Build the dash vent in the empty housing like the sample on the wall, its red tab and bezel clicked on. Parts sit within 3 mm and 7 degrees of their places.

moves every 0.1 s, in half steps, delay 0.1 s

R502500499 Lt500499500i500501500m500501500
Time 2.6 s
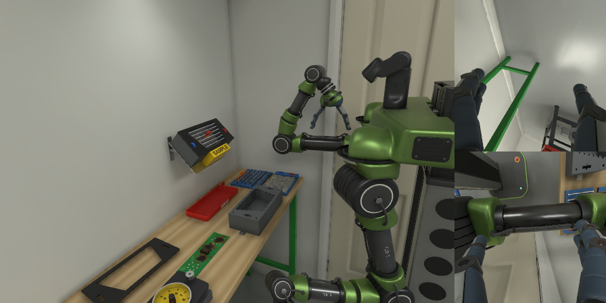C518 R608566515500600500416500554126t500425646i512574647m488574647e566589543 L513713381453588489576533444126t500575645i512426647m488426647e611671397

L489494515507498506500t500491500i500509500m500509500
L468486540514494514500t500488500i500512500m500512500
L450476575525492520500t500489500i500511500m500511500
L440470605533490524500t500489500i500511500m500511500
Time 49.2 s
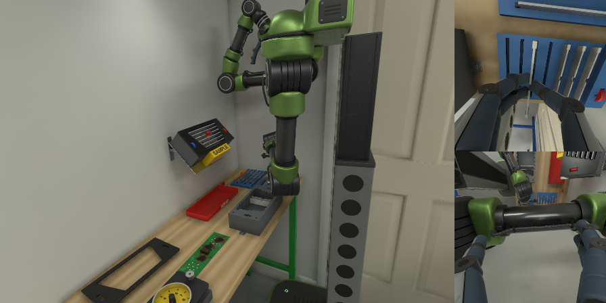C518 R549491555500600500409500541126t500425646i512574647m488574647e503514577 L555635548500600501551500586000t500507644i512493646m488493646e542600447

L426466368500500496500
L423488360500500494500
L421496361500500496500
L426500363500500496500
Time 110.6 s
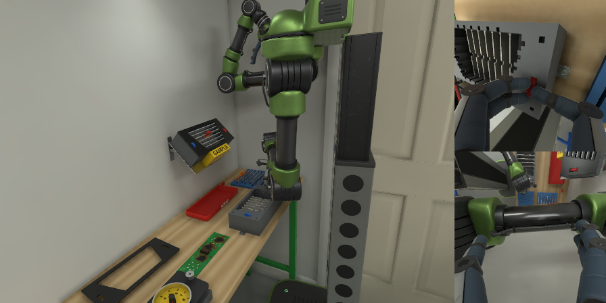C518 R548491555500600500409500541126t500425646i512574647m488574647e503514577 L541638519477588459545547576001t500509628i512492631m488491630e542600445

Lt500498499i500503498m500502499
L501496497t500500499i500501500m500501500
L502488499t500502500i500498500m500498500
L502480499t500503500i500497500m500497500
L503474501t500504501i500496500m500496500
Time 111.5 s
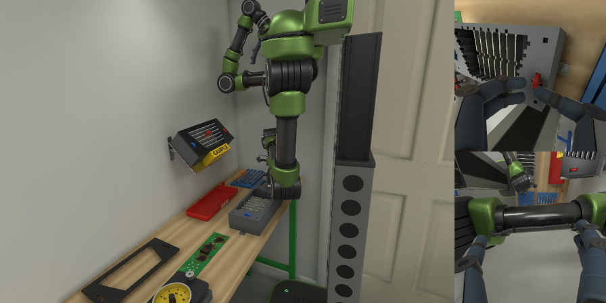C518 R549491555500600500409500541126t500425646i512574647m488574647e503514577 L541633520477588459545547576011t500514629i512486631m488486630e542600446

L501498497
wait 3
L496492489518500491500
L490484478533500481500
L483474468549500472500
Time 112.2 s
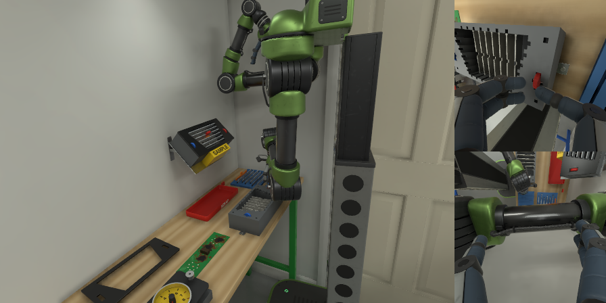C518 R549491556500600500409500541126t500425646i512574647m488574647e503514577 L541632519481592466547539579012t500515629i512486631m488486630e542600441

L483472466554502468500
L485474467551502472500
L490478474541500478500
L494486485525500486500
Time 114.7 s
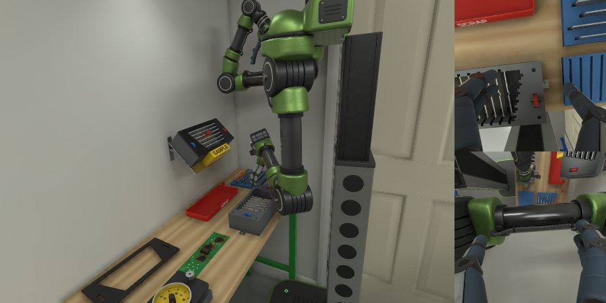C518 R548491555500600500409500541126t500425646i512574647m488574647e503514576 L529627529474595517574509567090t500555646i512448647m488448647e543600428

L458474602521558560500t500489500i500512500m500512500
L462470602519558559500t500489500i500512500m500512500
L469468602517560560500t500489500i500512500m500512500
L475464602515560561500t500488500i500512500m500512500
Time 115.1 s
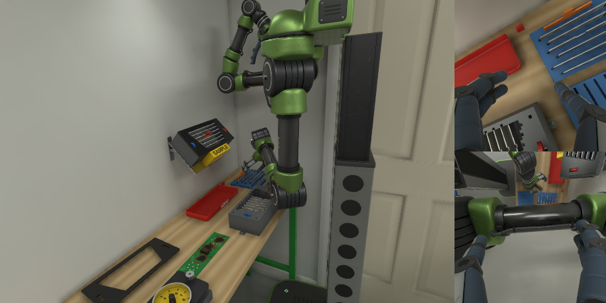C518 R548491555500600500409500541126t500425646i512574647m488574647e503514577 L521622547453578541586531541063t500542646i512462647m488462647e542600437

L481464600513560561500t500488500i500512500m500512500
L486464598511560562500t500488500i500512500m500512500
L492464595507558564500t500487500i500512500m500512500
L499464592505558564500t500487500i500512500m500512500
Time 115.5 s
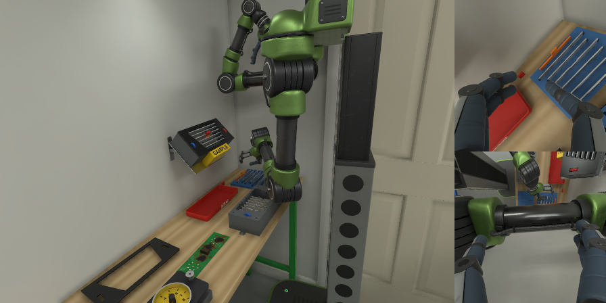C518 R548491555500600500409500541126t500425646i512574647m488574647e503514577 L517616565447555564579559515035t500528646i512476647m488476647e541600446

L507468590503560563500t500497499i500502499m500502499
L512472586500560562500t500494498i500505499m500505499
L514478580498560563500t500498500i500501500m500501500
L519482576496560562500t500494498i500505499m500504499
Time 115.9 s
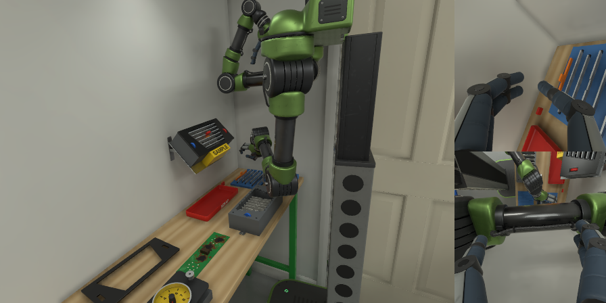C518 R549491555500600500409500541126t500425646i512574647m488574647e503514577 L518610582455536582553584492019t500519645i512483646m488483646e540598455

L521488571494560562500t500492497i500506498m500506498
L526494567491560561500t500500501i500501500m500500501
L526500563490560562500t500499500i500501500m500501500
L526508556487560561500t500502502i500499501m500499501
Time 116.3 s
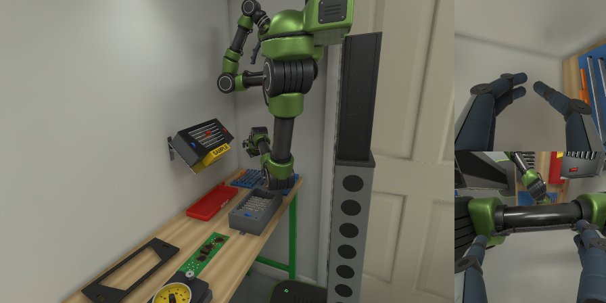C518 R549491555500600500409500541126t500425646i512574647m488574647e503514577 L522608595476526594514596477011t500514644i512487645m488486646e540596463

L526514550484560560500t500499500i500501500m500502500
L524520544482560558500t500501501i500500501m500500501
L521526539480560559500t500498500i500502500m500502500
L519532531477558558500t500501501i500499501m500499501
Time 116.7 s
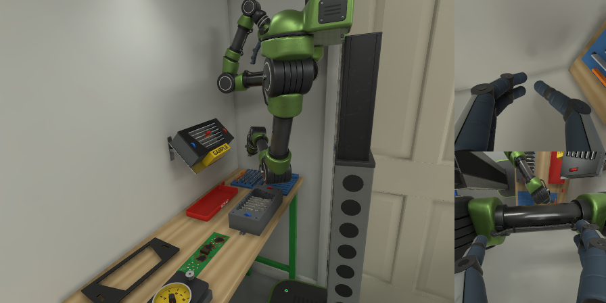C518 R549491555500600500409500541126t500425646i512574647m488574647e502514576 L527611604500530595470591472011t500515645i512487646m488487646e539593472

L515538527475558557500m500499500
L510542520472558556500m500499500
L505544513470560556500
L498546507468560555500
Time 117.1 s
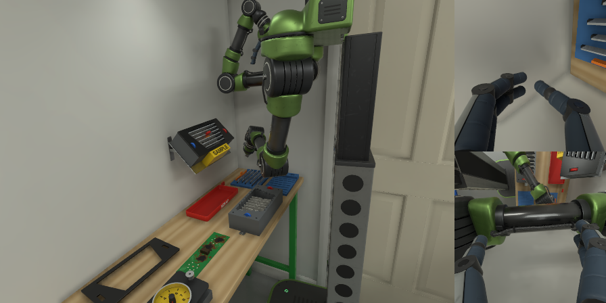C518 R549491555500600500409500541126t500425646i512574647m488574647e502514576 L530618609519547586433571477012t500515646i512486647m488486647e538589480

L492548501467558553500
L485550495464558552500
L481550490462558551500
L473546485459558548500
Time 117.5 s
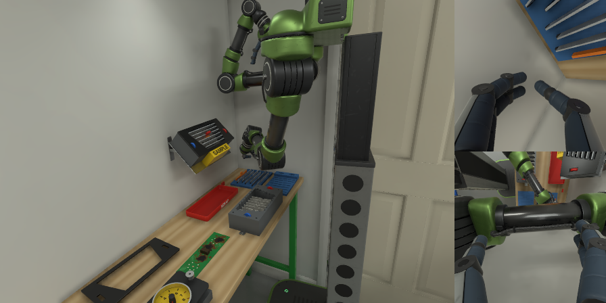C518 R549491555500600500409500541126t500425646i512574647m488574647e502514576 L528627609528570566410542494012t500515646i512486647m488486647e537584488

L467542481458556546500
L463538476459554544500
L462534474459550539500
L459528473460548535500
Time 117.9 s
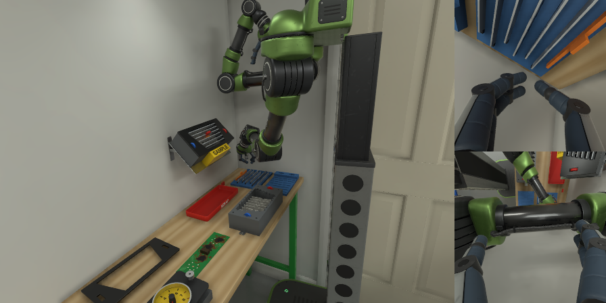C518 R549491555500600500409500541126t500425646i512574647m488574647e502514576 L523636605524590538403518518012t500515646i512486647m488486647e536578495

L459522473461544532500
L459516471462542530500
L461512472465538526500
L467506476471530520500
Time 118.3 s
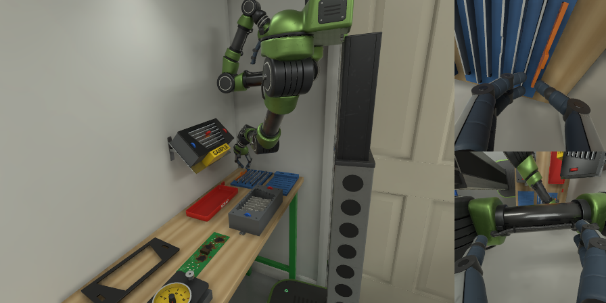C518 R549491555500600500409500541126t500425646i512574647m488574647e502514576 L515640600512599511409507541012t500515646i512486647m488486647e534572502

L478504481478522515500
L487500488
L495500491493506505500
hold
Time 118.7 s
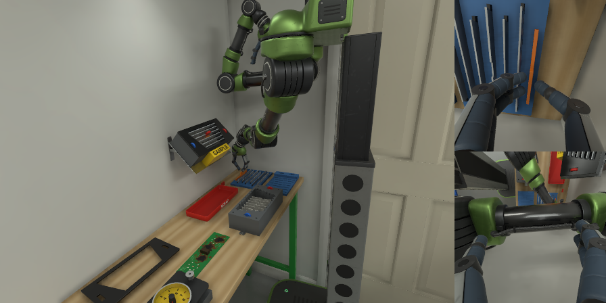C518 R549491555500600500409500541126t500425646i512574647m488574647e502514576 L511641597504600498414505551012t500515646i512486647m488486647e534569505

hold
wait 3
L502496495
hold
hold
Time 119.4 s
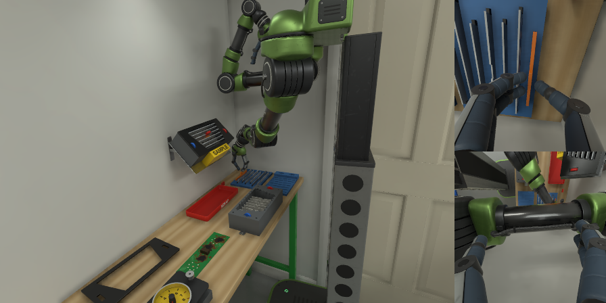C518 R549491555500600500409500541126t500425646i512574647m488574647e502514576 L511641597504600497414505551012t500515646i512486647m488486647e534569505

hold
hold
L501508497
L501520497
L500530496
